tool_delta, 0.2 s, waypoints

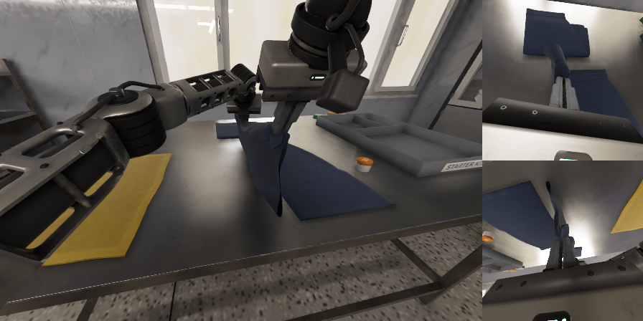R 70 87 274, -10 85 52, -98 0 -19, 4. L 16 169 624, 6 67 74, 100 0 -9, 3. Base. Head 10 30. Camera 326, 0 50 87, 100 0 0

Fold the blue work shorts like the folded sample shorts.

R499506501499500499497 L500489500501500499497 B500500491
